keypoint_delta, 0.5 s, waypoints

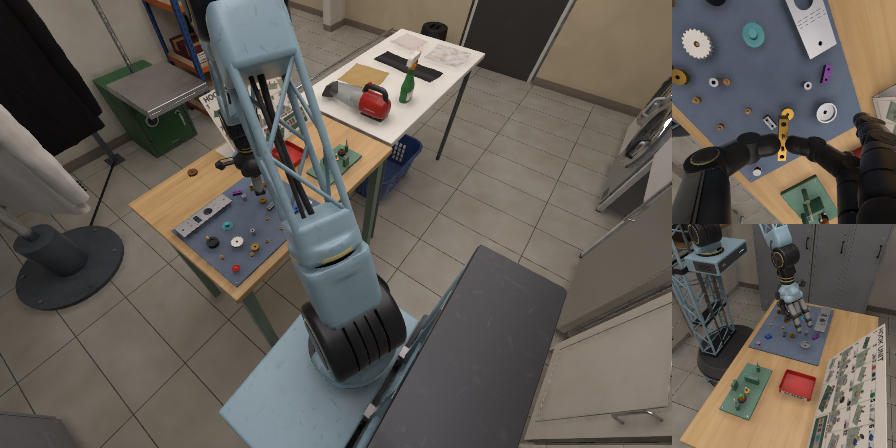R -266 748 716, -4 99 12, -34 -12 93, 5, tips 0 -16 158, 30 98 175, 0 12 160, -30 94 176. Base. Camera 863, 0 81 59, 100 0 0

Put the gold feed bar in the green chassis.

R564493558495500501481501479t500504498i500500500m500493497r500500500 B500500500
